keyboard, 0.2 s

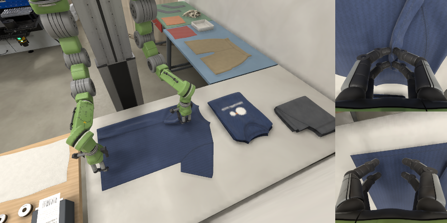R -337 761 282, 0 100 0, -25 0 97, 50, tips 18 -33 147, 18 32 146, -18 33 147, -18 -33 147. L 90 776 559, 1 100 -1, -37 1 93, 0, tips 19 9 144, 18 -7 143, -18 -8 144, -18 8 144. Base. Camera 817, -1 78 63, 100 1 0

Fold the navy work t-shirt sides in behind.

L> a5 w14 q1 B 12 5 -0.7
